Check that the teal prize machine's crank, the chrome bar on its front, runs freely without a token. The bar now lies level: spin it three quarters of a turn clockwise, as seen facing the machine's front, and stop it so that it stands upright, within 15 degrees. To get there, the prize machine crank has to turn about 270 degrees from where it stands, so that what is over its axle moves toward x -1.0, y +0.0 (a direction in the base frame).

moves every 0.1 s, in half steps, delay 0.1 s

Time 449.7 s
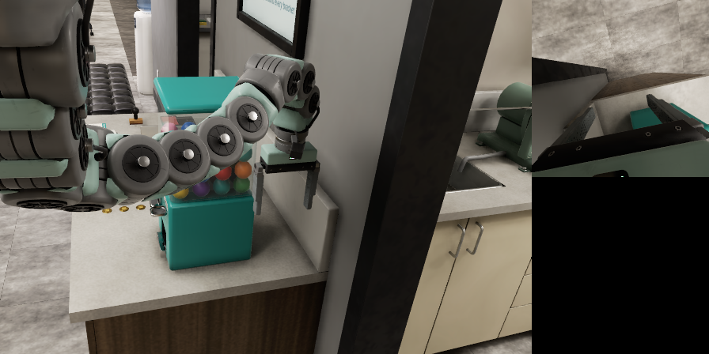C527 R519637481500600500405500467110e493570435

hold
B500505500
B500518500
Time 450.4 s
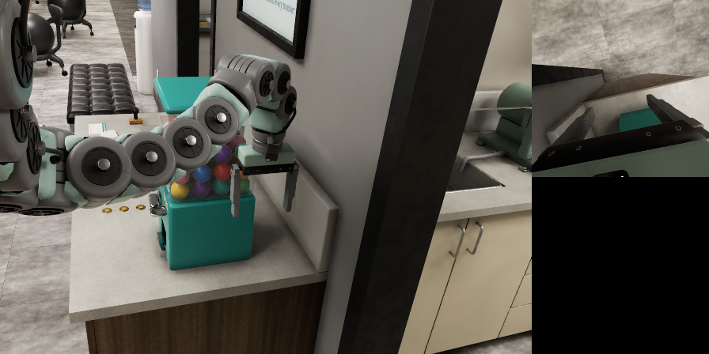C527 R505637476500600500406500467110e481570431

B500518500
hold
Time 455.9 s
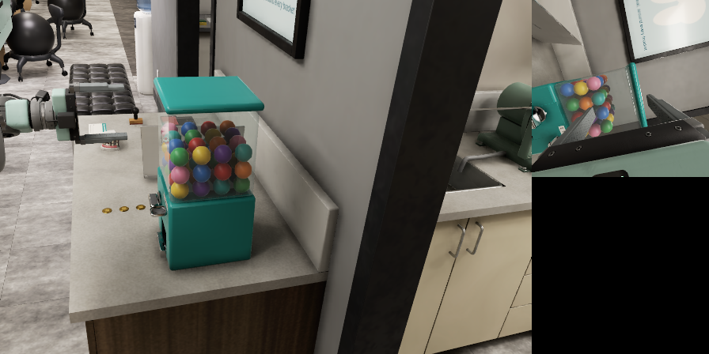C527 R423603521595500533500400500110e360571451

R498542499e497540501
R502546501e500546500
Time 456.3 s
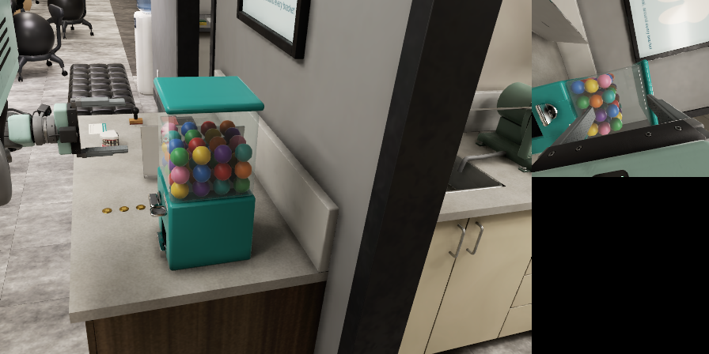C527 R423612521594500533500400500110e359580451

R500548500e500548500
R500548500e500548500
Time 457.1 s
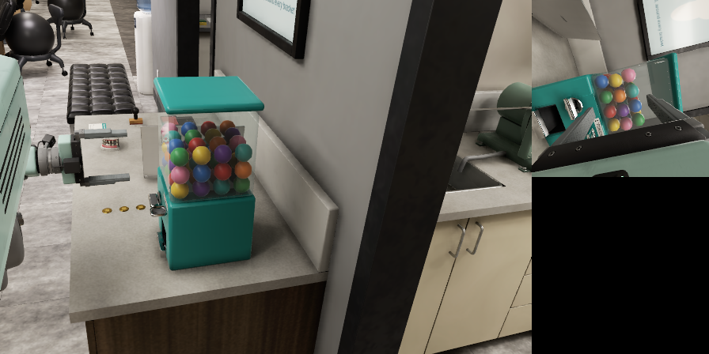C527 R423631521594500533500400500110e359600451

R500546500e500546500
R500544500e500542500
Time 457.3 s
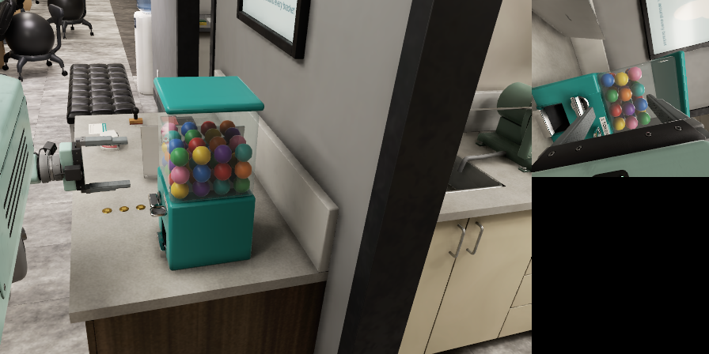C527 R423636521594500533500400500110e360605451

R500546500e500546500
R500548500e500548500
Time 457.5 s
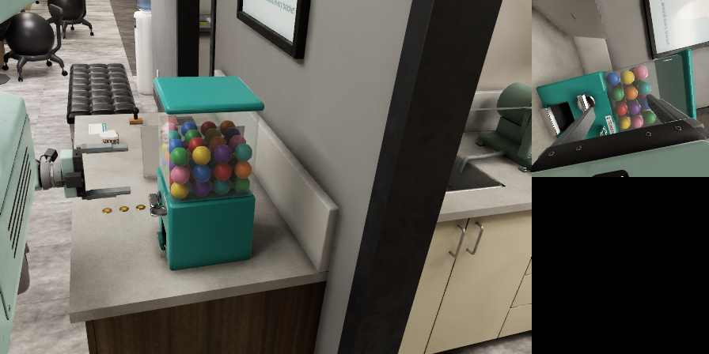C527 R423641521594500533500400500110e360609451

R500546500e500546500
R500542500e500542500
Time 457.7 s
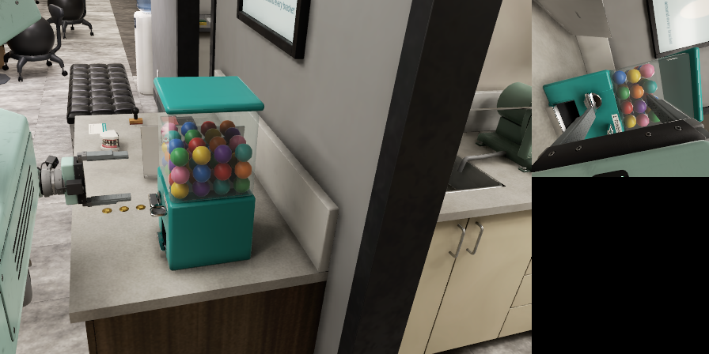C527 R423646521594500533500400500110e360614451

R500538500e500536500
R500542500e500542500
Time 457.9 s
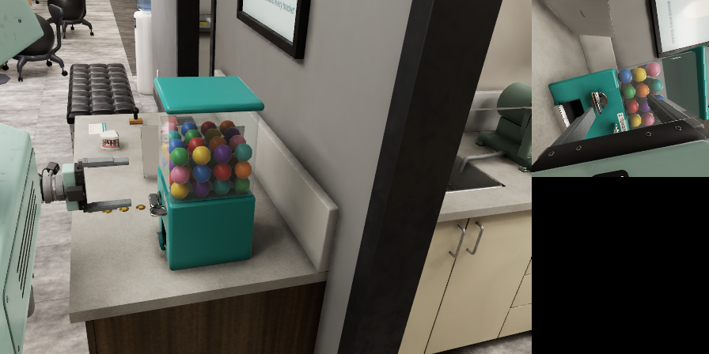C527 R423650521594500533500400500110e360619451

R500540500e500540500
R500536500e500536500
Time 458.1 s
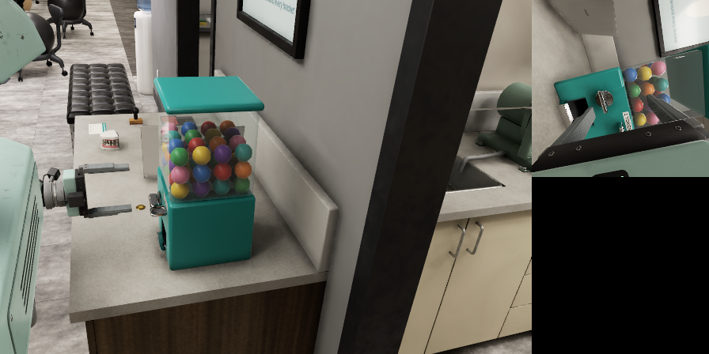C527 R423655521594500533500400500110e360623451

R499538502e500538500
R500538500e498538499
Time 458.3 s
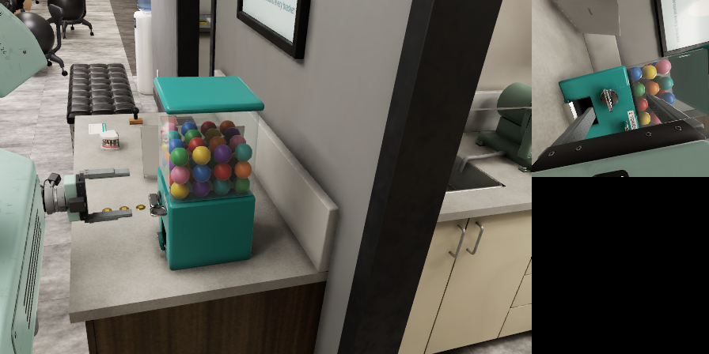C527 R423658521594500533500400500110e360627451

R501534498e500532500
R500526500
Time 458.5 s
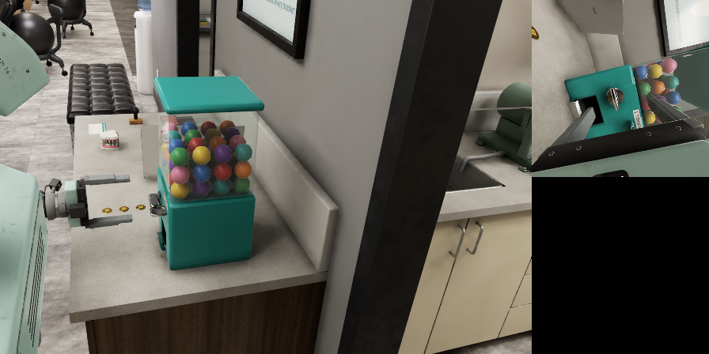C527 R423662521594500533500400500110e359631451

R500518500e499518502
R500510500
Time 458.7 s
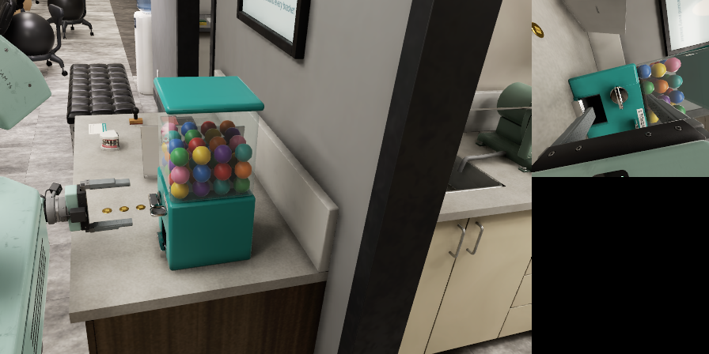C527 R423665521594500533500400500110e359634451

R500506500
hold
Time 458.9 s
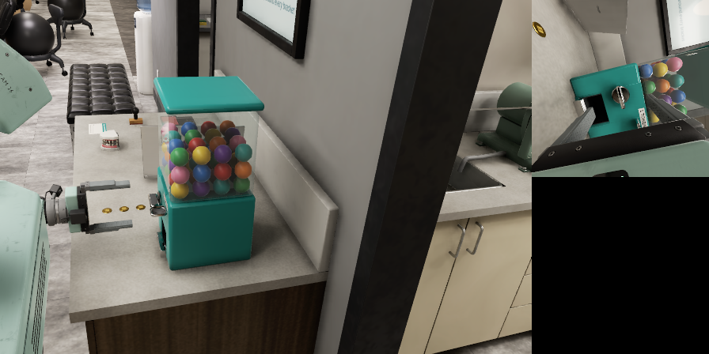C527 R423666521594500533500400500110e359635451

hold
hold
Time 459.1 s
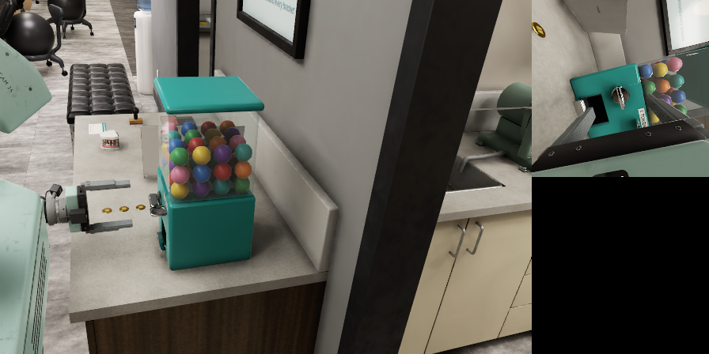C527 R423665521594500533500400500110e360635451

R515500506500500500460
R531498514500500500460
R549498520500500500460
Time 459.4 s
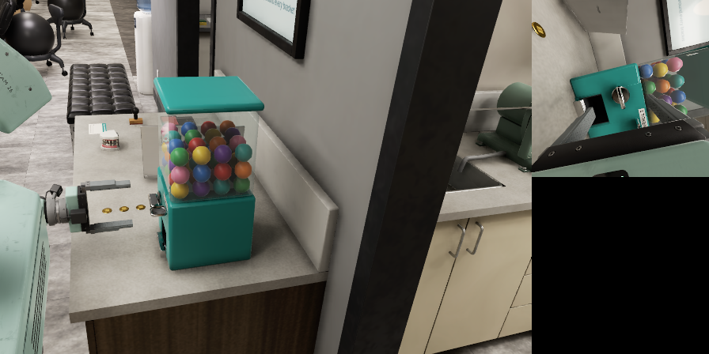C527 R424666521594500533500400500110e360635452

R553500520
R548500517
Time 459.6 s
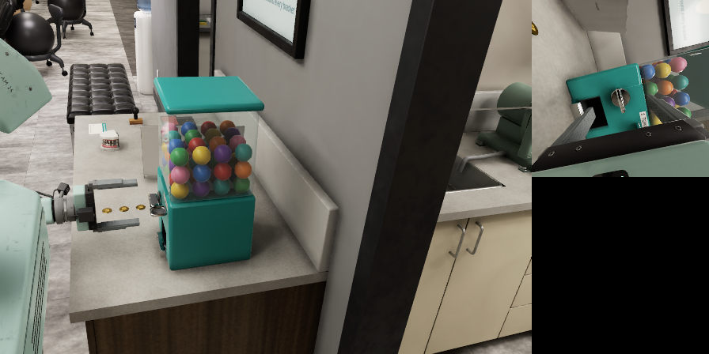C527 R429665523595500533500400500110e364635454

R538500514500498500460
R526500511500498500460
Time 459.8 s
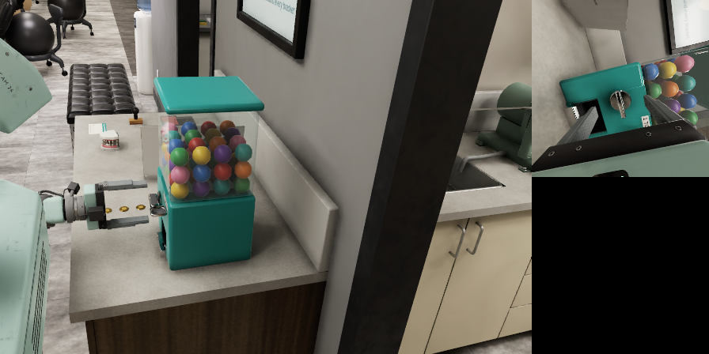C527 R434665525595500532500400500094e367635456

R516502507500498500460
R508502502500498500460
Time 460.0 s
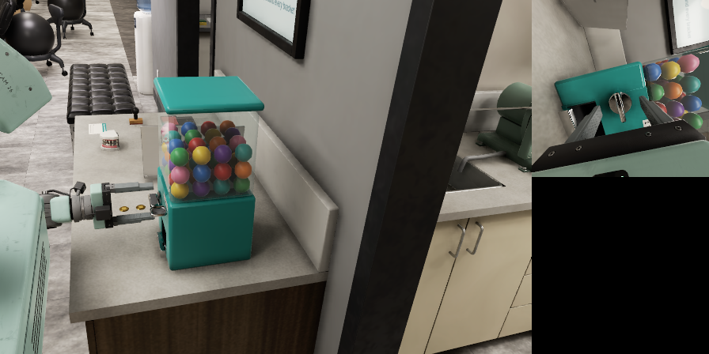C527 R438665526594500533500400500076e370634457

R503500499500500500461
hold
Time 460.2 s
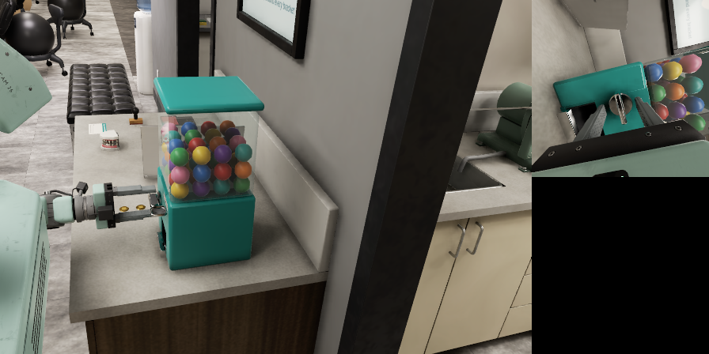C527 R438665527594500533500400500058e371634457

R500500500498500499460
R500500500498500499460
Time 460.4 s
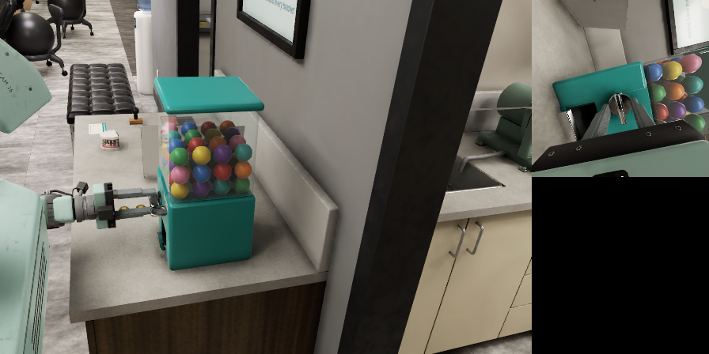C527 R438665527594500533500400500040e370634457

R500500500500500500500
hold
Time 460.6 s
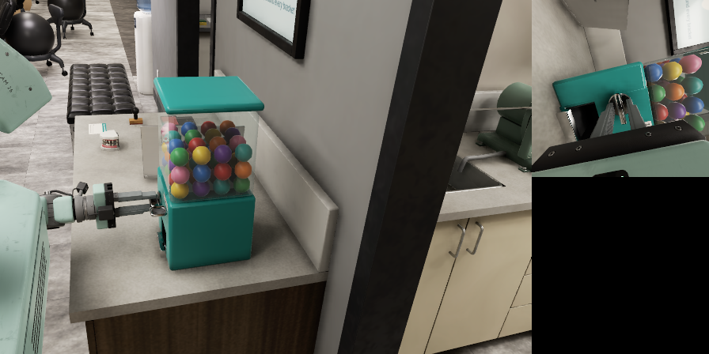C527 R438665527594499533499400500022e371634457

hold
R500502500
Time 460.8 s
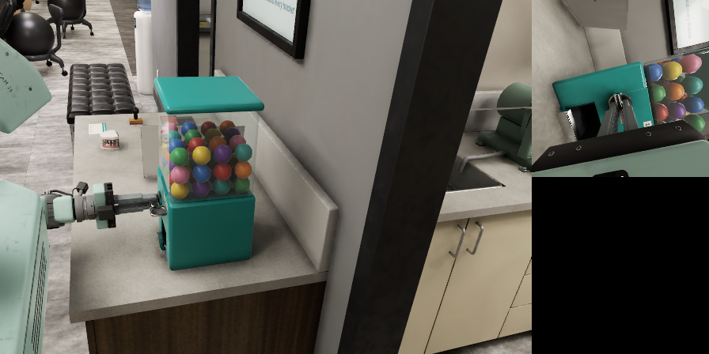C527 R438665527594500533500400500012e371634457

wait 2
R500502500529500510500e493514491
R500502500558500520500
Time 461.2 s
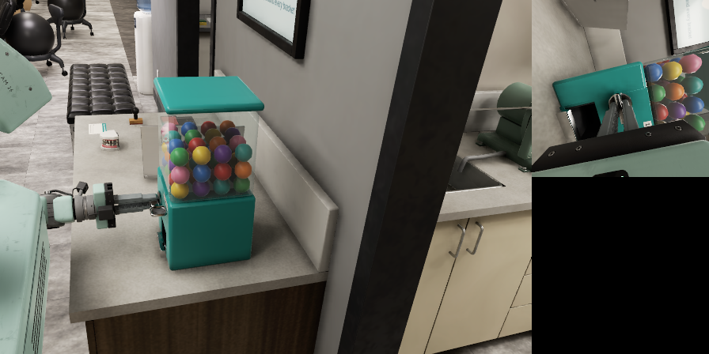C527 R438665527594500533500400500012e371634457

R500502500581500528500
R500502500595500531500e484560472
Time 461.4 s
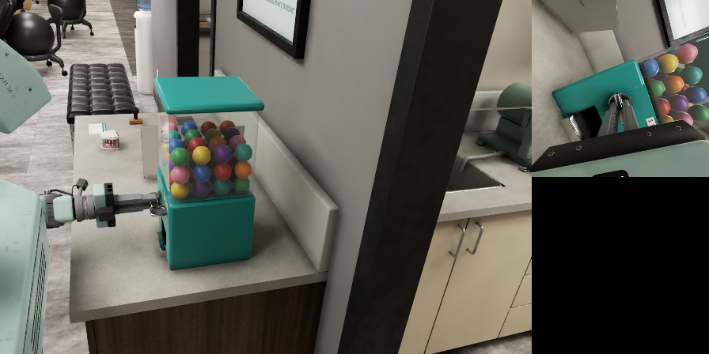C527 R438665527594500533507402481012e370636456

R500502500600500532500
R498502499600498532500e493568473
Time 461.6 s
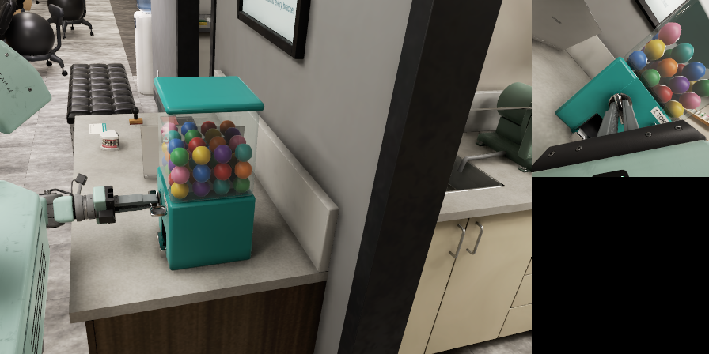C527 R439665527595500532517415450012e369641453

R498502499600498532500e497536486
R500502500602500533500e501518494
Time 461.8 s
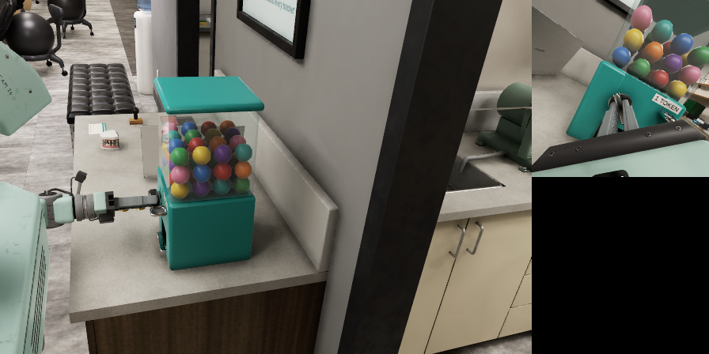C527 R439665527595501532526440425012e368647451

R500502500602500533500e501508498
R500502500600500532500e502510497
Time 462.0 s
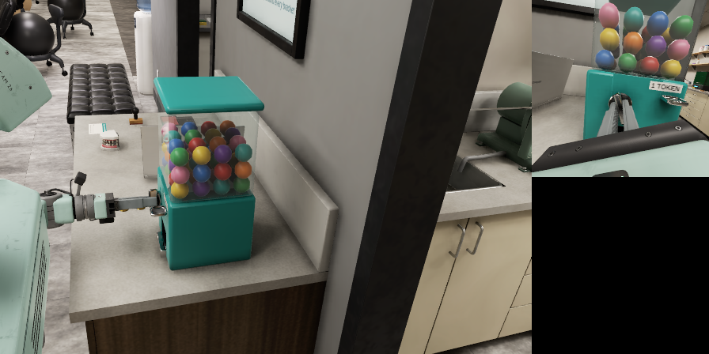C527 R439665527595501532531473409012e368649450

R500502500600500532500e502512501
R500502500602500533500e502508501
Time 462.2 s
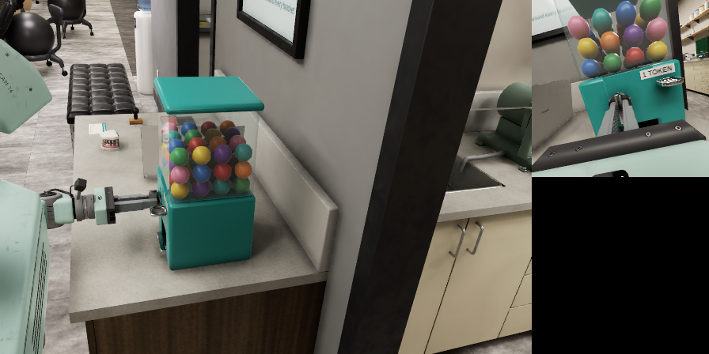C527 R439665527595500533532510406012e368649450

R500502500599500533500e500510500
R501502498593500532500
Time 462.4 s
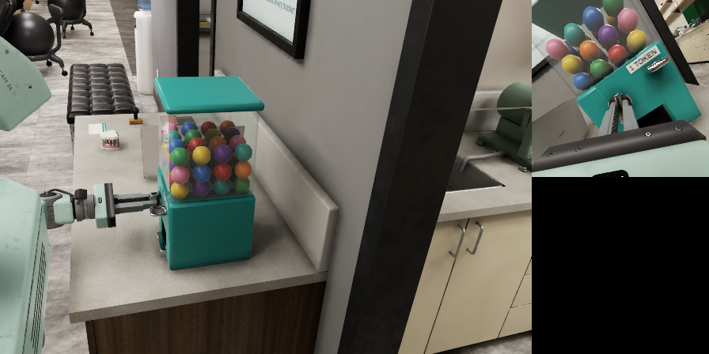C527 R439665527595500533529546416012e368649450

R500500500589502530500
R500502500589502530500e524572491
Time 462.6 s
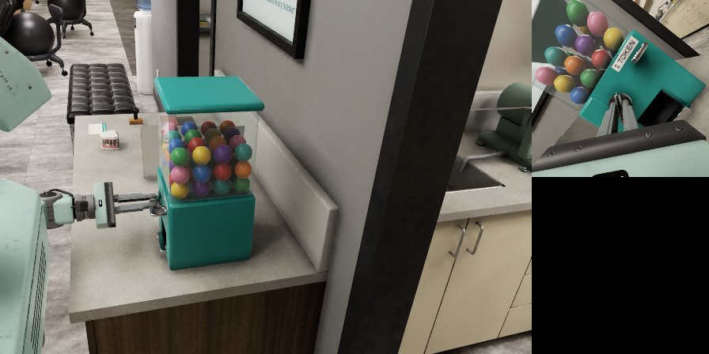C527 R439665527595501533522574436012e369652449

R500502500592500529500
R500502500595500531500
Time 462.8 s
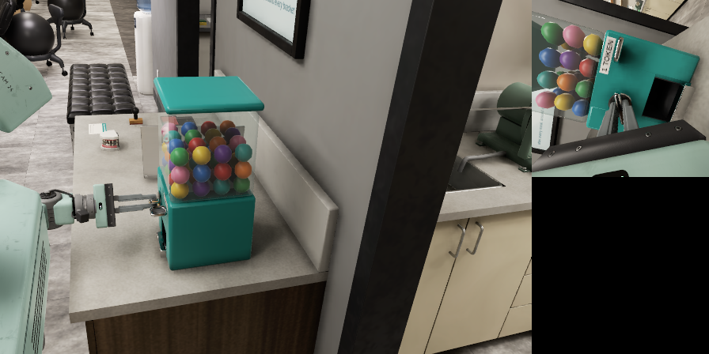C527 R438665527595501533512592463012e371660448

R501502498601500534500
R501502498602500535500
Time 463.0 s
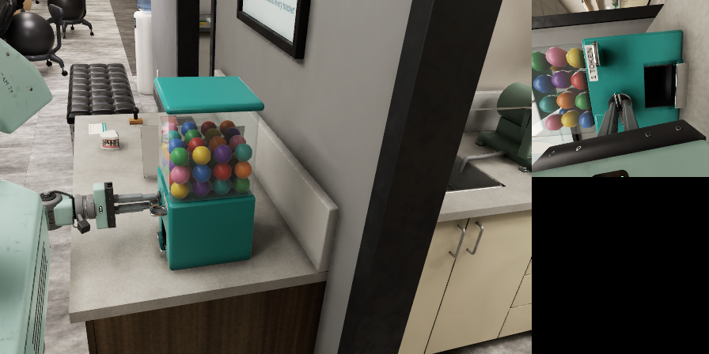C527 R438665527595500533501600495012e374666448

R500502500602500535500
R500502500602500535500
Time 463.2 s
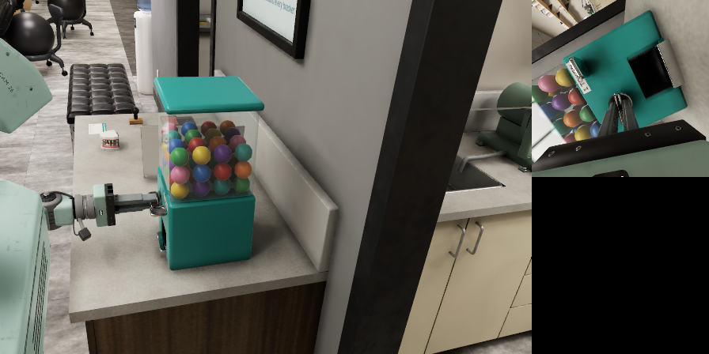C527 R438665527594500533489594531012e375669448

R500502500602500535500
R500502500602500535500
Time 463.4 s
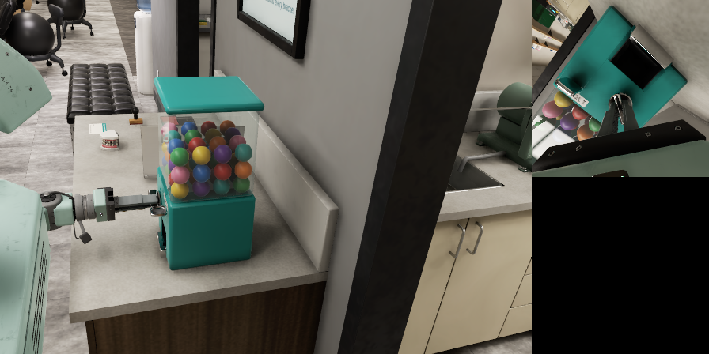C527 R438665527594500533478575562012e376669448

R500502500596500534500
R500502500579500528500
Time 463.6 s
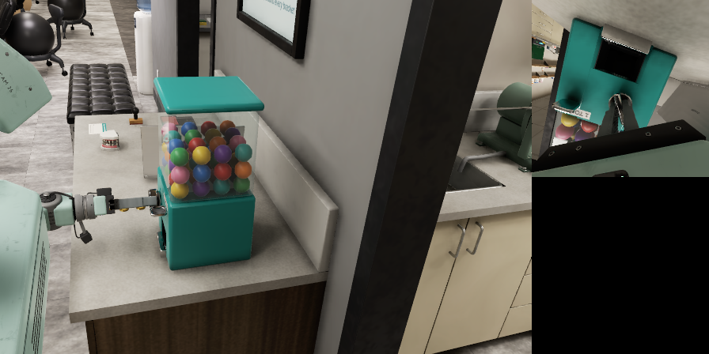C527 R438665527594500533471545585012e376670448

R500502500558500520500
R500502500531500511500
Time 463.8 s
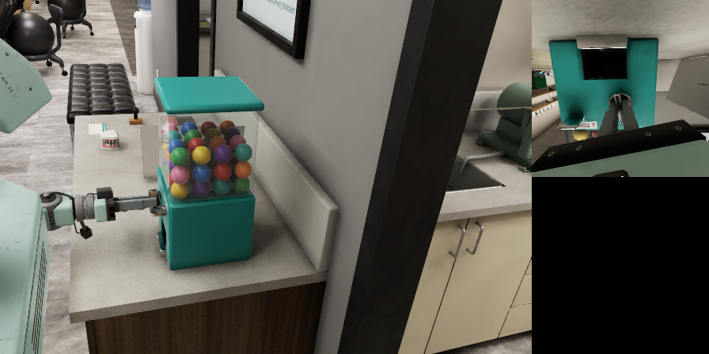C527 R438665527594500533468515593012e376670448

hold
hold
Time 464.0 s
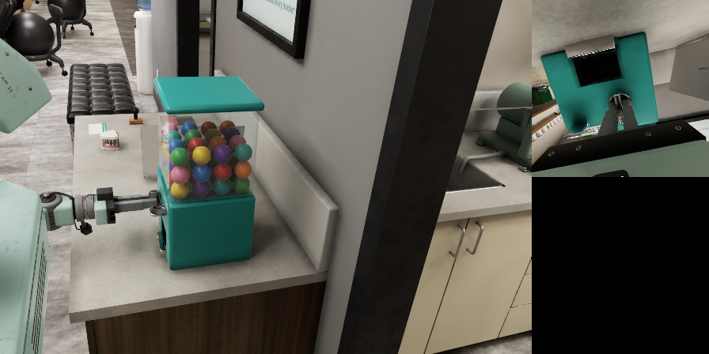C527 R438665527595500533467501595012e376670448

R500502500499498502513
hold
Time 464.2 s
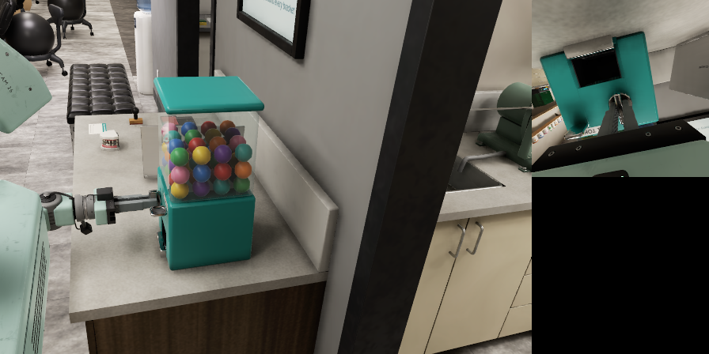C527 R438665527595500533467500595012e376670448

hold
hold
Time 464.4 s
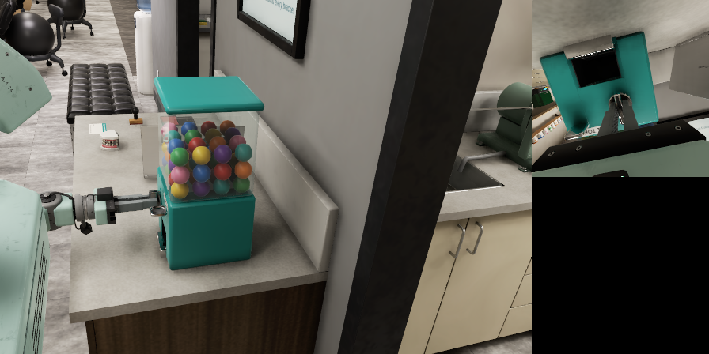C527 R438665527594500533467500594012e376670448

hold
R500500500500500500500
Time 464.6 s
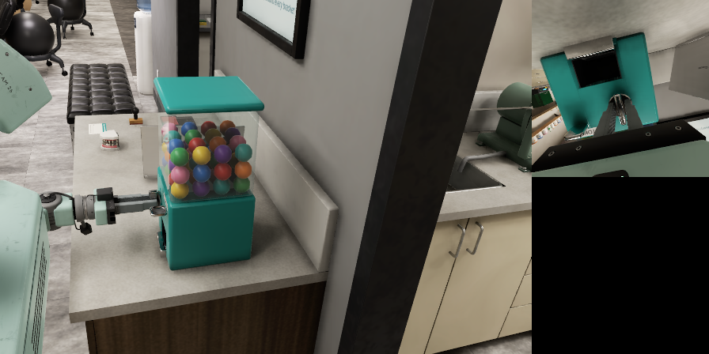C527 R438665527594501533467500594025e376670448

R500500500500500500540
R490500497500500500540
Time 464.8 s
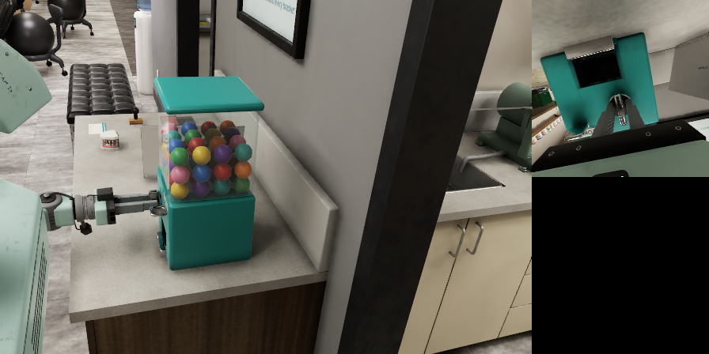C527 R439665527594501533467500594025e377671448

R475500492500500500540
R454500484500500500540
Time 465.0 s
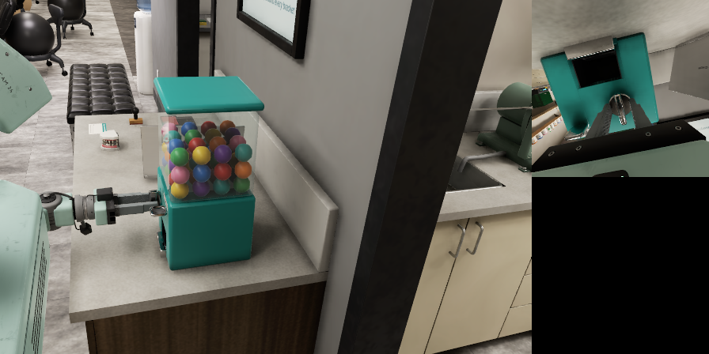C527 R438665527594501533467500594043e376671448

R436500478500500500540
R431500475500500500540
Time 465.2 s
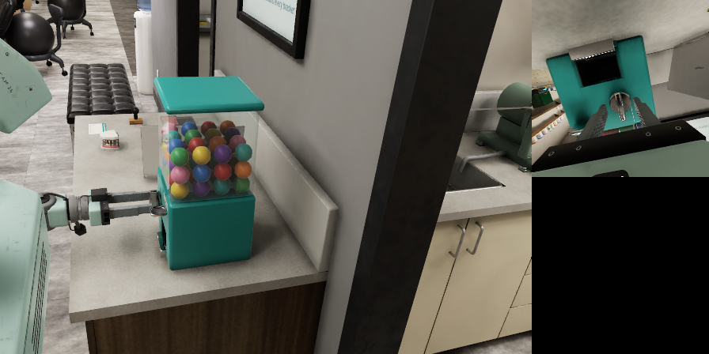C527 R434665525594501533467500594061e373671446

R433500479500502500540
R446498482500502500535
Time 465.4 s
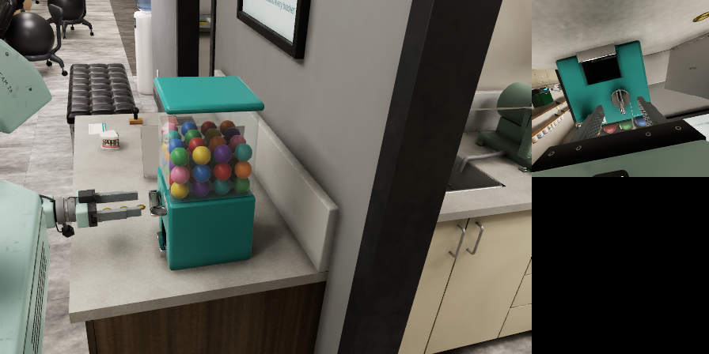C527 R426665522594501534466500594076e368670444

R459498487
R477502491
